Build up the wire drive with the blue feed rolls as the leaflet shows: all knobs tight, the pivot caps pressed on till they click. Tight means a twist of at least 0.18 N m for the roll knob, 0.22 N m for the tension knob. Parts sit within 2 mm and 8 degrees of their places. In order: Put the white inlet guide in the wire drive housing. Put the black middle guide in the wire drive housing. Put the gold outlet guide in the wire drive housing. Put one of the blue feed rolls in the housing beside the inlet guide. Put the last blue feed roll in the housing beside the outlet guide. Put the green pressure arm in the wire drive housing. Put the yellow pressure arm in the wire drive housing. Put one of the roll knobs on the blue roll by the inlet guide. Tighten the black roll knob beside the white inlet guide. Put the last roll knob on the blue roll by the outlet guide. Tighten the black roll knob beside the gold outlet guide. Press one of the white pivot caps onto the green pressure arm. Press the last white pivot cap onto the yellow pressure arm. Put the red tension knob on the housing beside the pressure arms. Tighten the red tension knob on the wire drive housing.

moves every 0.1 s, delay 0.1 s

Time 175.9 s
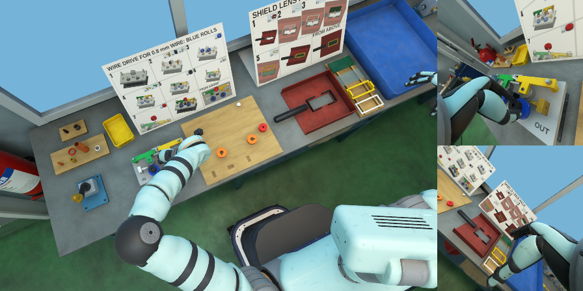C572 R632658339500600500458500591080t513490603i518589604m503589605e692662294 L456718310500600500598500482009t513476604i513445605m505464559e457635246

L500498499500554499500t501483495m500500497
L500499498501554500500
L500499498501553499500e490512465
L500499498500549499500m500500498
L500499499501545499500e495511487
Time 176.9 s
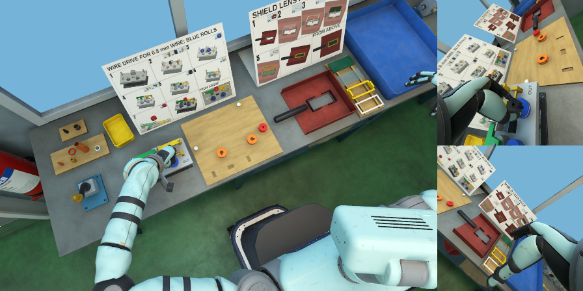C572 R632658339500600500458500591080t513490603i518589604m503589605e692662294 L456718310499600499455499411009t514475604i513444606m506463553e443654221

L501499499501553498500e500527536
L500499499500544499500t501490497i502511497e501530534
L500499499500525499500t500498500i500502500
L501499499500510500500t500501500i500499500
Lt500502500i500499500
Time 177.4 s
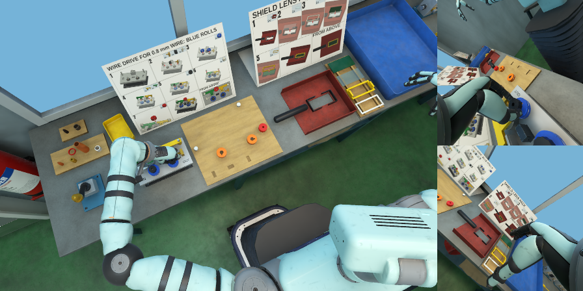C572 R631658339500600500458500591080t513490603i518589604m503589605e692662294 L456718310500600501404501470010t514476604i513443606m506463553e442666234

Lt499502500i500498500
Lt500502500i500498500
Lt500503500i500496500
Lt500503500i500498500m500500501
Lm500501505
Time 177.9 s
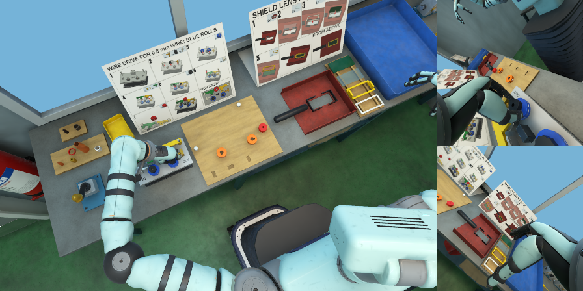C572 R631658339500600500458500591080t513490603i518589604m503589605e692662294 L456718310500600500404500473015t514479605i512440606m506463553e442666235

Lt499501500m500502506
L501499499m500501506
Li500501500m500500505
Lm500500502
Lm500500502
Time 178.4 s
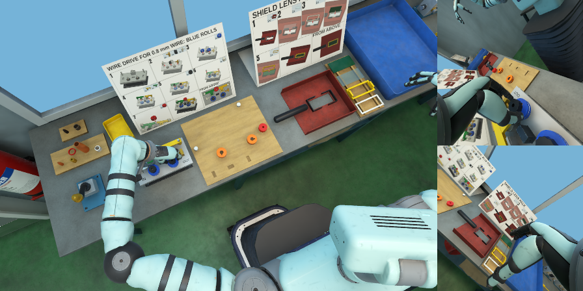C572 R632658339500600500458500591080t513490603i518589604m503589605e692662294 L456718310500600500404500473017t513481605i512439606m506464560e442666235

L500498499500498500500m500499501
L500498499500481500500e496506485
L500499499500460500500m500499501
L500498497500449500500
L500498497500446500500
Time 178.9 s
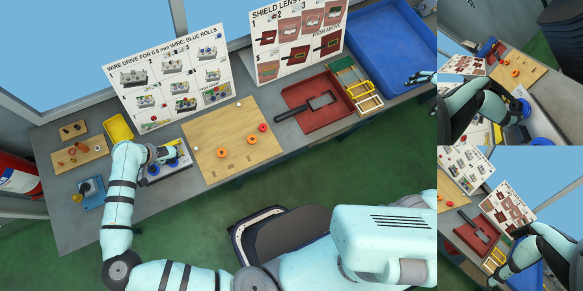C572 R631658339500600500458500591080t513490603i518589604m503589605e692662294 L456719311500600499416499446017t513481605i512440606m506463562e441666228

L500498498501447500500
L501498500501449500500
L502498500501451499500
L502498499501451500500
L501498499501450500500
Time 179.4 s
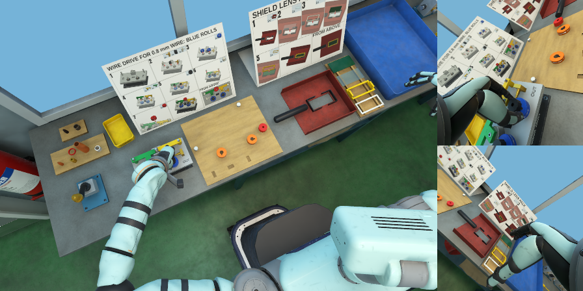C572 R632658339500600500458500591080t513490603i518589604m503589605e692662294 L456719310501600499498499400017t513481605i512440606m506463562e441658217

L500498500501448501500e502495525
L500498500500446501500
L500498500500445501500
L500498500500445501500e514488549
L500498500499445502500
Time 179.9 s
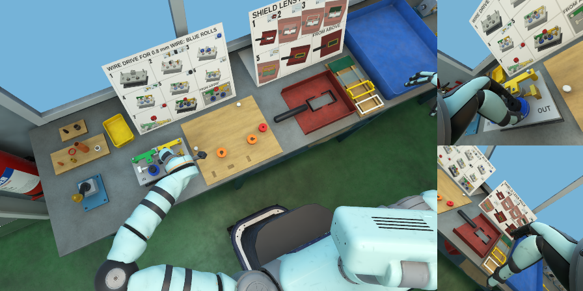C572 R631658339501600500458500591080t513490603i518589604m503589605e692661294 L456719310502600500582498443017t513481605i512440606m506463562e443656231

L500497499499450502500e521482544
L501498499499462501500e523477535
L502499498498470501500e535460534
L500498498498472501500e548451536
L498495499500477501500t500494500i500504499e542463527
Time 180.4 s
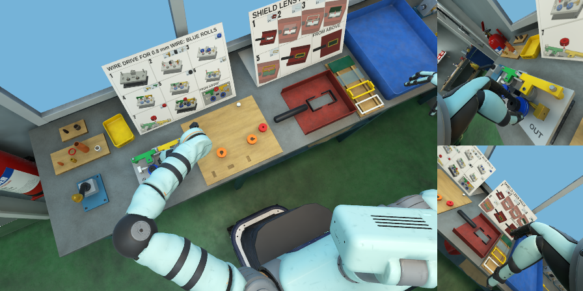C572 R631658339501600500458500591080t513490603i518589604m503589605e692662294 L457719310501600500598499521017t513481605i512439606m506463562e456642252

L498494500501488501500e523482513
hold
Lt500495500i500501500
Lt500498499i501503499
Lt501491497i502509498m500500499
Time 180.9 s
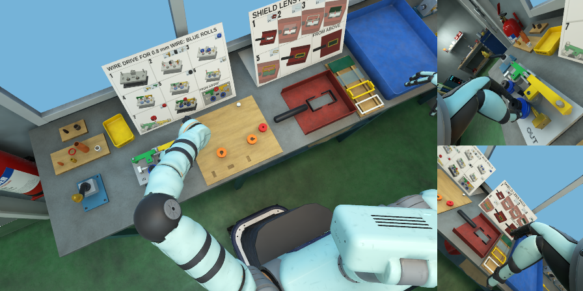C572 R632658339500600500458500591080t513490603i518589604m503589605e692662294 L456718310501600500591499541011t513477605i512442605m506463562e467632259

Lt501485495i502514496m500500497
Lt501483495i502515496
L500499498500510500500m500500497
L499499498500532500500m500500497
L499499498500548500500
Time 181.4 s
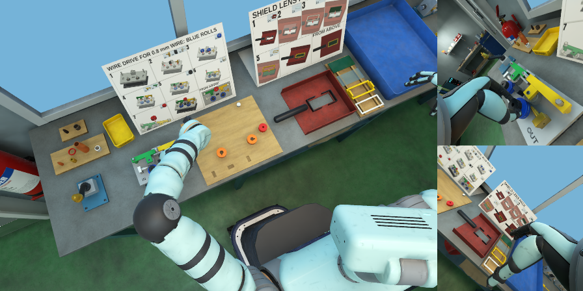C572 R632658339500600500458500591080t513490603i518589604m503589605e692662294 L456718310500600500593500536009t513475604i513444605m506463559e466632258

L500499498501553499500m500500497e463518456
L499499499501555499500
L499499499501555500500
L500499499501554500500t502485495i502515495m500500498
L500499499501554499500
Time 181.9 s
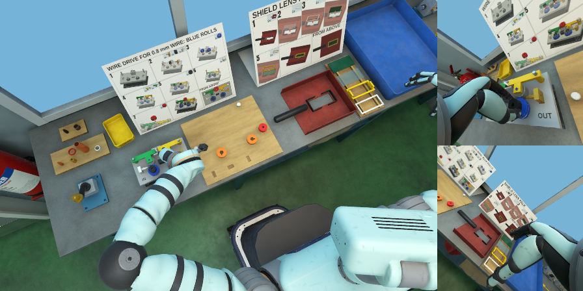C572 R631657339500600500458500591080t513490603i518589604m503589605e692662294 L456718310500600499582500443009t513475604i513444605m506463555e450640235

L500500499501553499500
L500499499501549499500m500499498
L500499499501545499500
L500499500501543500500e494518495
L500499500501543500500
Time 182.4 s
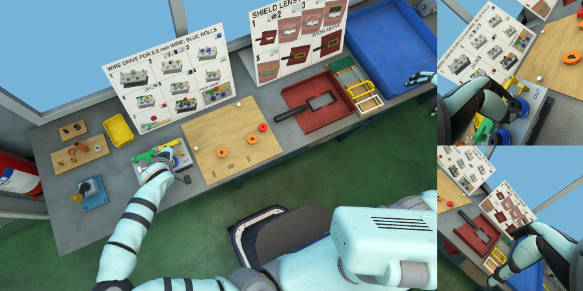C572 R631658339500600500458500591080t513490603i518589604m503589605e692661294 L456718310500600499501499400009t513475604i512444605m506462553e444647219

L500499500500545499500
L500499500500550499500
L501499500501553499500
L502499500501552499500e500528536
L502499500500542499500t500491498i502508498e501530533
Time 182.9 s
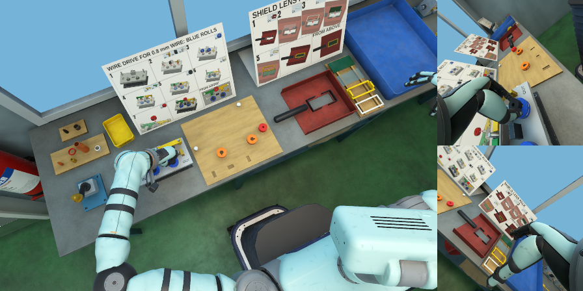C572 R631658339500600500458500591080t513490603i518589604m503589605e692662294 L456718310500600500423500436009t514475604i512444605m506462552e442658227

L501499499499524500500t500499500i500501500
Lt499500500i500499500
L502499498500500500500t499501500i499498500e499508502
L501499499500488500500t500501500i500498500
L500499499499469500500t500501499i500497500
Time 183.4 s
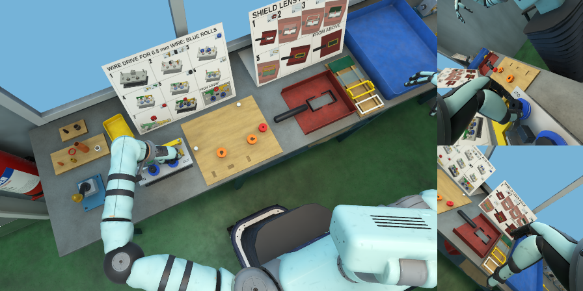C572 R632658339500600500458500591080t513490603i518589604m503589605e692662294 L456718310500600501404500471013t514478605i512443605m506462552e442667235

L500499499500454500500i500499500
L500499498500448500500t500501499i500501500
L500498497500447500500i500501500
L501498498501449500500t500502500m500500502
L501499499501451500500m500501503e503484490
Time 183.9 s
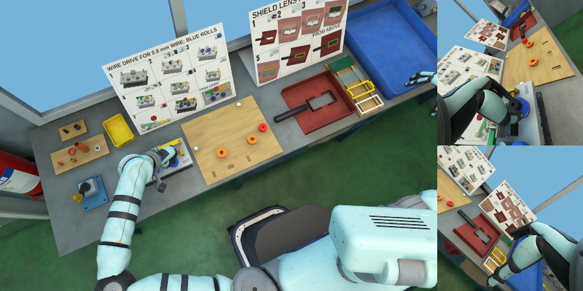C572 R631657339500600500458500591080t513490603i518589604m503589605e692662294 L456719310500600499455499411015t514480604i512441605m506462552e441661219

L501498500500452500500
L501498500500452500500
L500499499501449501500
L499498499501447501500
L500498500500446501500e507492541
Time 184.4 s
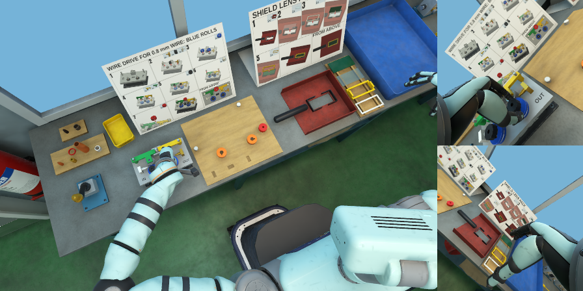C572 R631658339500600500458500591080t513490603i518589604m503589605e692662294 L456719310502600499545498410016t514481604i512441605m506463555e442656221

L500498500499445501500
L500498500499445502500e518484552
L500498499499447502500
L500497499499455502500i500499500m500500502
L501498499498464501500e531469537
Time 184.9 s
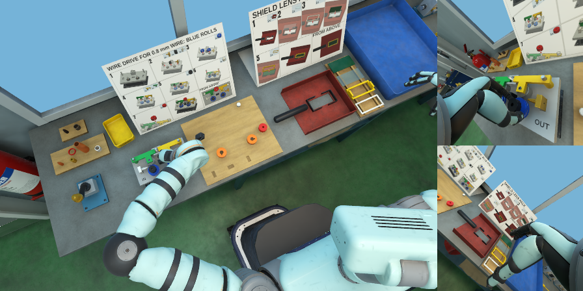C572 R632658339500600500458500591080t513490603i518589604m503589605e692661294 L456719310502600501600498490016t514481604i512441605m506463555e449650243

L501499498498468501500t499500500m500500504e548450539
L499495498500475502500t499496500i501500500m499500506e545459531
L498493500501486502500e526480516
L498496499500495501500i500499500e511493507
Lt500497500m500500501
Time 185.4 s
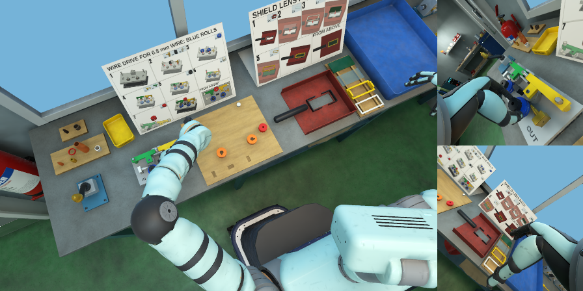C572 R632658339500600500458500591080t513490603i518589604m503589605e692662294 L457718310501600501592499540014t513479604i513440605m505463561e466633258

Lt500497500
Lt500499500
Lt500497499i500504499
Lt500491498i501510499m500500498
Lt501486496i502515497m500500497
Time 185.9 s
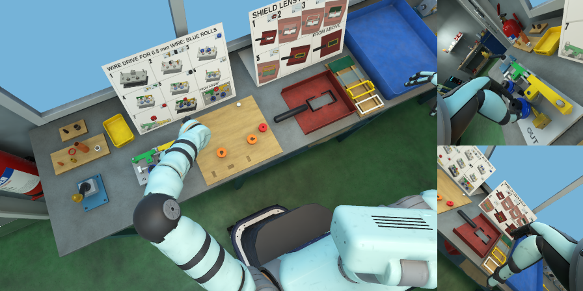C572 R632658339500600500458500591080t513490603i518589604m503589605e692662294 L456718310500600500591500541013t513477604i513439605m505463562e467632259

L499499499t501486496i502513497
L499499499500514500500t502485495i502514496m500500497
L499499499500536500500
L499499498500549499500m500500497
L499499498501553499500
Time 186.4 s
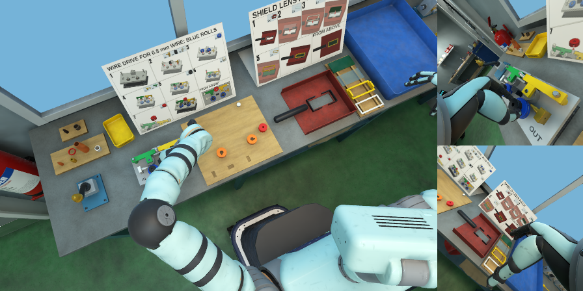C572 R632658339500600500458500591080t513490603i518589604m503589605e692662294 L456718310500600500599500516009t513475604i513444605m505463558e463633254

L499500499501554499500
L499500499501555500500m500500498
L500499500501554500500
L500499500501554499500
L500500499500551499500m500499498e492510470
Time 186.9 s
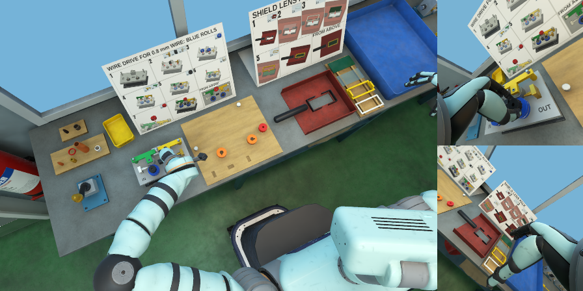C572 R631657339500600500458500591080t513490603i518589604m503589605e692662294 L456718310500600499566500425009t513475604i513444605m505463555e448642229

L500500499501546499500
L500499500501543499500e495512489
L500499500501542499500e492522494
L500500500500542499500e491528501
L500500500500545499500
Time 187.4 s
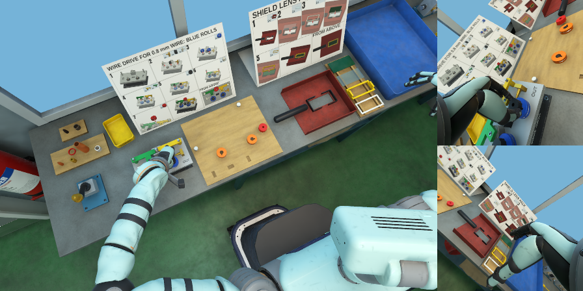C572 R632658339500600500458500591080t513490603i518589604m503589605e692662294 L456718310499600499484499401009t513475604i513444605m505462553e444649219

L501499500500551499500
L502499500500553499500
L502499500500552498500e501527535
L502499499500541499500t500492498i501507498e501529532
L502499499500521499500t499500500i500500501
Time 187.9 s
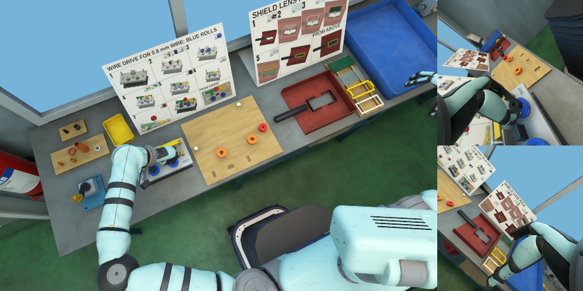C572 R631658339500600500458500591080t513490603i518589604m503589605e692662294 L456718310500600500411500454009t514475604i513444605m505462553e442662231

L502499499t500501500i500499500
L502499498499500500500t500501500i500499500e500507503
L501500499499487500500t500501500i500498500e498503492
L501500499500467500500
L501499498500453500500i500500499
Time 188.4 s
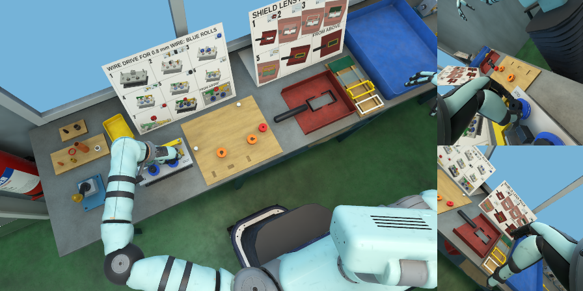C572 R631657339500600500458500591080t513490603i518589604m503589605e692662294 L456718310500600500407500464013t514478604i513442605m505462553e442667233

L500498498500448500500i500501499
L500498498500447500500t501499499i500501500
L501498499500449500500
L502498499501451500500
L502499499501452500500
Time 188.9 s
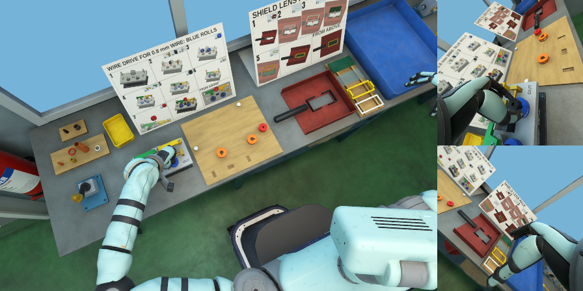C572 R632657339500600500458500591080t513490603i518589604m503589605e692662294 L456719310500600499474499403013t514478604i513441605m505462553e441659218

L501498499501452500500
L500498500501449500500e502493520
L500498500500446501500i500502499
L500498500500446501500
L500498499500445501500
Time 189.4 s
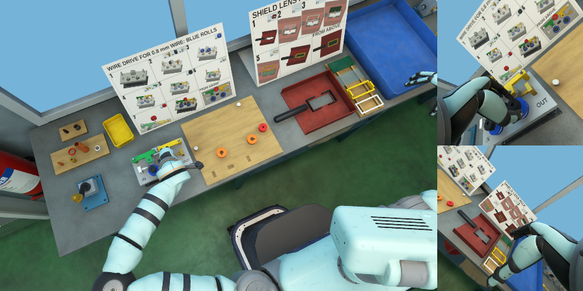C572 R631657339501600500458500591080t513490603i518589604m503589605e692661294 L456719310502600500563499422013t515478603i513442605m505462553e443655225

L500498499499445501500e518483550
L500497499498447502500
L500497499498454502500e525480543
L502499499498462501500e538462541
L501499498499466501500t498501501i500498501m500501507e554447541
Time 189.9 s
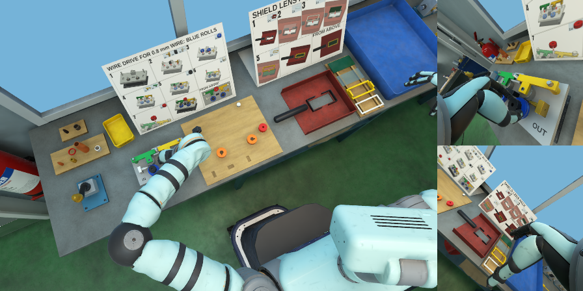C572 R632658339500600500458500591080t513490603i518589604m503589605e692662294 L456719310501600500600498508014t515478603i513442605m505462553e451647248

L499494499500477502500t498498501i500498501m500501509e543463528
L498493499500490501500e519486511
Lt500496500
Lt500496500
L499499499t500499500
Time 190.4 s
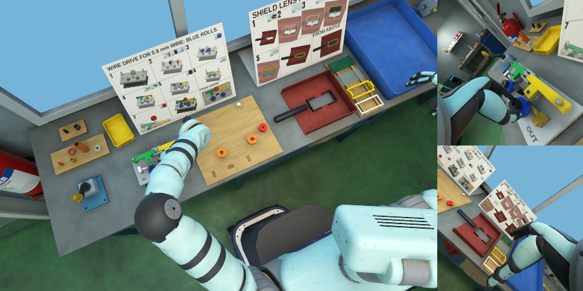C572 R632658339500600500458500591080t513490603i518589604m503589605e692662294 L457718310501600500591499541012t513476604i513439606m505464562e467632259

Lt500496499i500506499
Lt501489497i501512497m500500498
Lt502484495i502517495m500500497
Li502514496
L499499498501501500500i502514496m500500497
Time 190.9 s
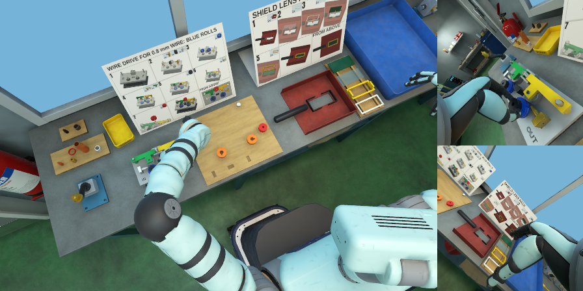C572 R632658339500600500458500591080t513490603i518589604m503589605e692662294 L457719310501600500591499541009t513475604i513443605m505463560e467632259

L499499498501518500500
L499499499500540500500m500500497
L499499499500552500500
L499499499501554500500e462522453
L499499499501554500500m500500498
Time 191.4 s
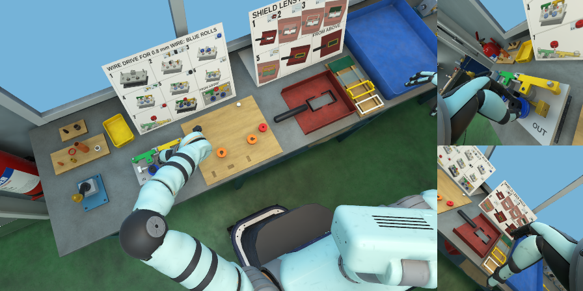C572 R632658339500600500458500591080t513490603i518589604m503589605e692662294 L457719310501600499600499492009t513474604i514443605m505463556e459634249

L499499499501553500500
L500499499501554499500
L500499500501554499500m500499498
L500499499501550499500
L500499499501546499500
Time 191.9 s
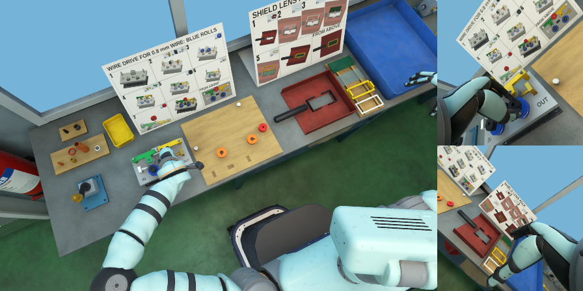C572 R631657339500600500458500591080t513490603i518589604m503589605e692662294 L456719310500600499545499411009t512475604i514444605m505463554e446646224

L500499500500544499500
L500499500501543500500e494518499
L500499500501543500500
L500499500500547500500
L501499500500552499500
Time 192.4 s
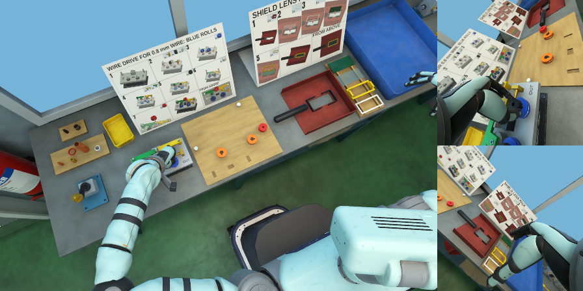C572 R631657339500600500458500591080t513490603i518589604m503589605e692661294 L456719310500600499464499407009t513475604i514444605m505462553e443653220

L502499500501554499500
L502499500501551499500t500487496i501511497e501529535
L502499499500535500500t500494499i500505499e501527528
L502499499499517500500t499500500i500499500
Lt499501500i500499500
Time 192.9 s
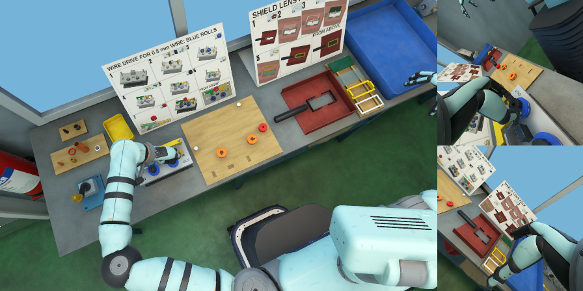C572 R631658339501600500458500591080t513490603i518589604m503589605e692662294 L456718310501600501405501467010t514475604i513443605m505462553e442665234

Lt500501500i501498500
Lt500501499
hold
Li500501500
hold
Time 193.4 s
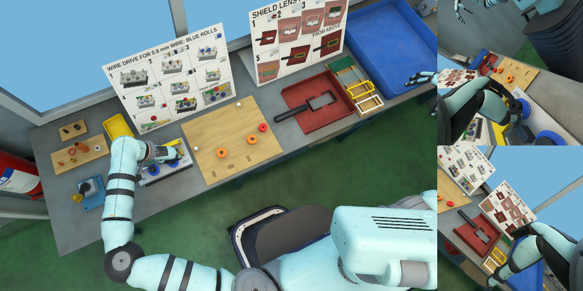C572 R631658339500600500458500591080t513490603i518589604m503589605e692661294 L456719310501600500404501472014t514479604i514441605m505462553e442666235

L500499498500491500500t499499500e497507493
L500499498500469500500
L499500498500451500500
L499498498500444500500
L500498498500444500500
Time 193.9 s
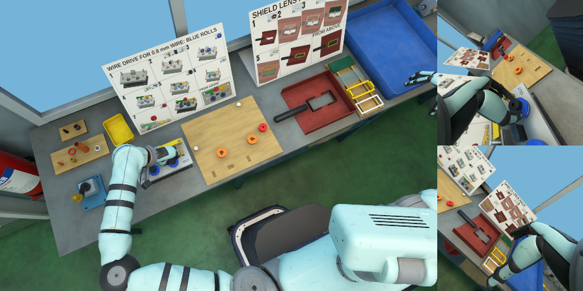C572 R631658339500600500458500591080t513490603i518589604m503589605e692662294 L456719310500600499423500436013t513478604i514442605m505462553e441665226

L500499499501447500500t501500500
L500499500501454500500t500499500i499498500m500501509
L500498500502472500500t500497500
L500498500502490500500t499501500i499499500
Lt501488497i501512497m500500502
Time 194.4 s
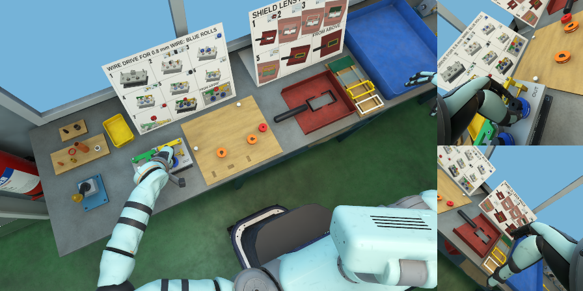C572 R632658339500600500458500591080t513490603i518589604m503589605e692662294 L456719310500600500498500400014t513478604i513440605m505464559e441658216

Lt502476492i503525492m500500498
Lt504468486i505530487m500500497
L501498499499503500500t503472488i504525489
L502499499499520500500t504471488i505525489m500500497
L502499499499538501500t504469486i505528487
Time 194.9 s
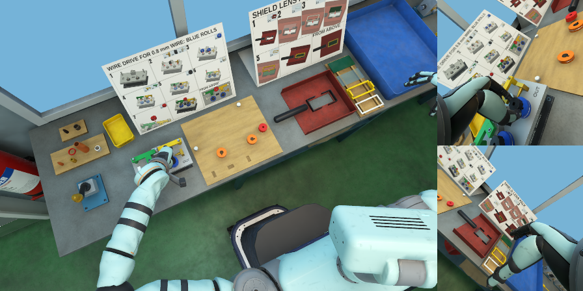C572 R631658339501600500458500591080t513490603i518589604m503589605e692662294 L455719310501600500498500400008t512475604i513446604m505464559e441658216

L502499500500548500500m500500497
L502499500501553499500t505470486
L502499500501556499500m500500497e501518536
L502499500500556500500
L503498500500539500500
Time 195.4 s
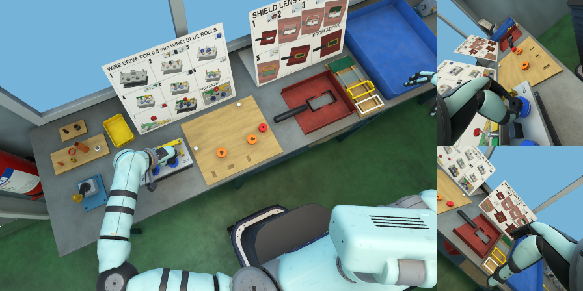C572 R631657339500600500458500591080t513490603i518589604m503589605e692662294 L455719311501600500422500438007t512474604i513445604m505463555e441666227

L503498498500517500500
Lm500499499
hold
L502499497
hold
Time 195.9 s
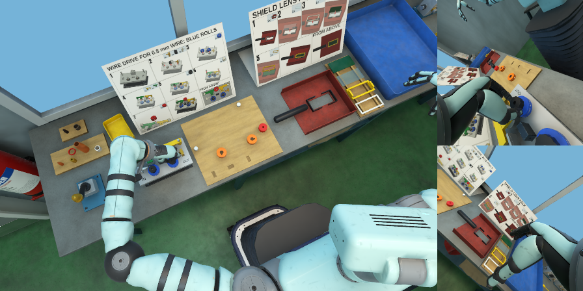C572 R631658339501600500458500591080t513490603i518589604m503589605e692662294 L455719312501600501405501469008t516475604i513446604m505463553e442669235

L501498497t499473488i505526488
Lt499487496i502512496
L501499498t500501500i500499500
Lt500501500
Lt500501500i500499500
L500499498t500501500i500499500
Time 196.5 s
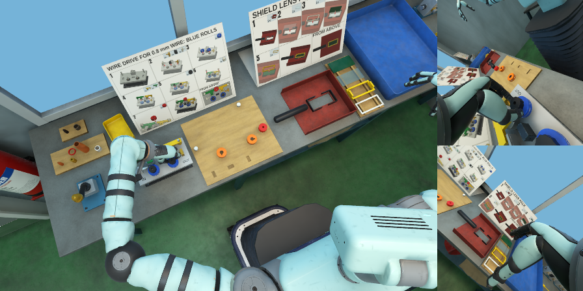C572 R632658339500600500458500591080t513490603i518589604m503589605e692662294 L456719311501600500405501469012t516477604i512443605m505463553e442669235

Lt500503500i500498500
Li500498500
Li500498500
Lt499502500m500500502
L500498499500499500500m500501505
L500498499500484500500t498502500m500500505
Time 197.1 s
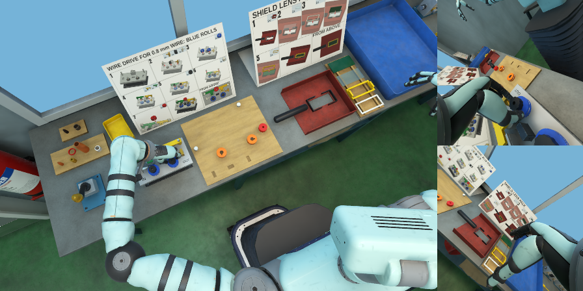C572 R631658339500600500458500591080t513490603i518589604m503589605e692662294 L456719311501600500405501469016t515480604i512440605m505463553e442669235

L500499498500463501500t498501500m500500505
L500499496500451501500m500500505e496482463
L501498496500448500500m500501503
L501498497501449500500m500500502
L501498498501451500500m500500501
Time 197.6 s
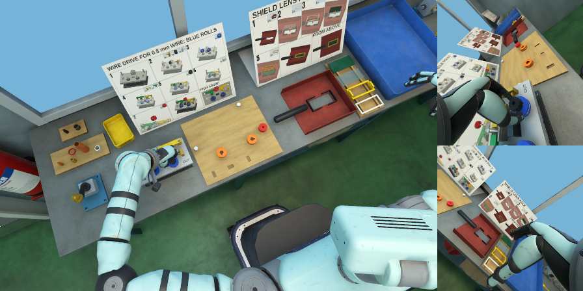C572 R631657339500600500458500591080t513490603i518589604m503589605e692661294 L455719311499600499436499423017t513482604i512440605m506463560e441662222

L501498499502463499500t499496500i500504500m500500501
L501498500502483499500
L501498499501496500500t499496500
Lt500501500i500503500
Li500503500
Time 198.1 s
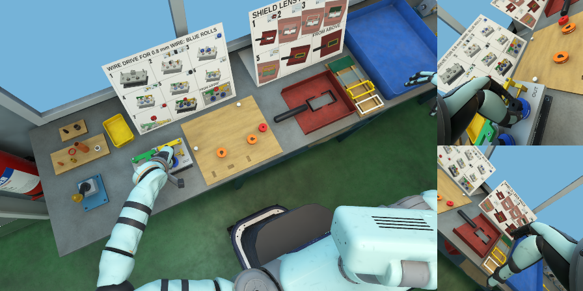C572 R632658339500600500458500591080t513490603i518589604m503589605e692661294 L456719310501600500493500400013t512479604i512443605m506464562e442658217

Lt500499500i500499500
Lt501487497i502511497m500500499
Lt503477493i504521493m500500497
Lt502482495i503516495
Lt501485496i502514496m500500497
L501499499500509500500t502482494i502517494m500500497
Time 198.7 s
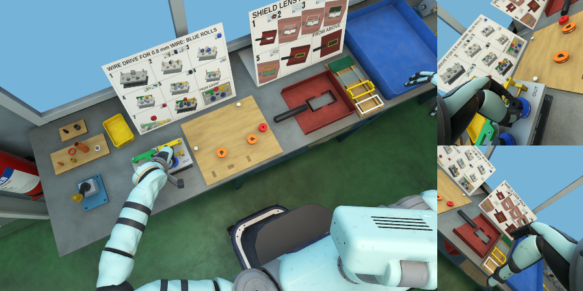C572 R631658339500600500458500591080t513490603i518589604m503589605e692661294 L455719310501600500493501400010t513477604i514445605m506464559e442658216

L501499500499527500500t502480493i502519493
L501499501500539500500t501482494i502518494m500500497
L501499501501543500500t501481494i503519493
L502499501500543500500t500478492i504522491m500500497
L503498500500544500500t499476490i505525489
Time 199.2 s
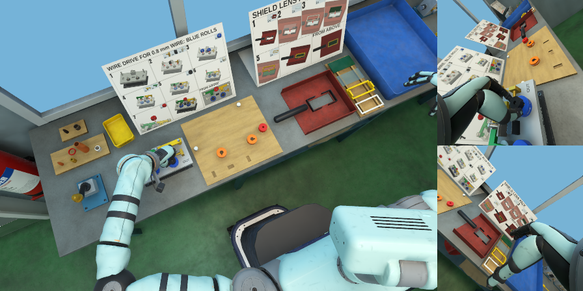C572 R631657339501600500458500591080t513490603i518589604m503589605e692661294 L455719311500600500439500421008t516475604i513445605m506464555e441662221

L504498500500534500500t498473488i505528487m500499498e502511528
L504498499500517500500t497471487i506530485e502504516
Lm500499499e501501507
Lt495471486
Lt494470486
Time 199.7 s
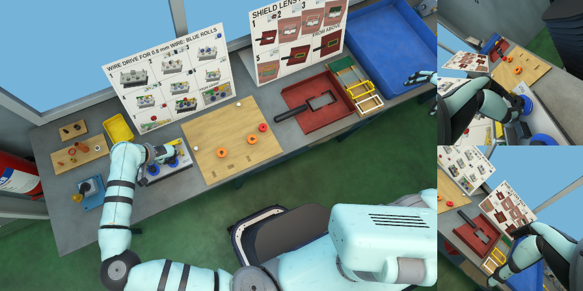C572 R631658339501600500458500591080t513490603i518589604m503589605e692662294 L455719312500600501414501449007t520475604i513447605m506463553e441666230

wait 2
L502498497
L501498498t495477491i504523490
L501499498t497492498i501508498
Lt500501500i500499500
Lt500502500i500499500
